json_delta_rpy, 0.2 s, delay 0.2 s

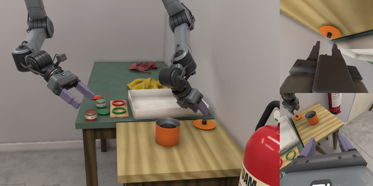R 356 7 156, 39 74 -54, 88 -47 0, 74. L 300 446 79, -24 66 -72, -87 -47 -14, 43. Base. Camera 1159 114 464, -94 10 -34, 10 99 1

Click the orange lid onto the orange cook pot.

{"left": {"position": {"x": -2.5, "y": 5.2, "z": -4.5}, "rotation": {"roll": 1.8, "pitch": 3.8, "yaw": -2.5}}}
